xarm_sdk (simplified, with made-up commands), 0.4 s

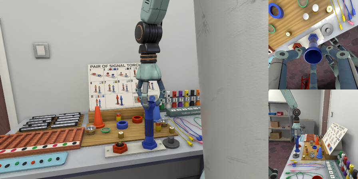R 363 -1 182, 0 0 -100, -97 -24 0, 44, tips 0 -30 146, 26 15 146, -26 15 146. Base. Camera -134 303 351, 88 -43 -19, -45 -89 -3
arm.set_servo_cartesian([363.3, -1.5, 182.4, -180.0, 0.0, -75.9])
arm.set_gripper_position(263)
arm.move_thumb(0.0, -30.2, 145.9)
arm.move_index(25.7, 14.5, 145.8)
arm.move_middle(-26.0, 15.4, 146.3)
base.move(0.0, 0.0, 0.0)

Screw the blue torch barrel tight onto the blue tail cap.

arm.set_servo_cartesian([363.4, -1.5, 182.6, -180.0, 0.1, -71.9])
arm.set_gripper_position(314)
arm.move_thumb(0.0, -35.2, 146.3)
arm.move_index(30.6, 17.1, 146.3)
arm.move_middle(-30.8, 17.7, 146.8)
base.move(0.1, 0.0, 0.0)
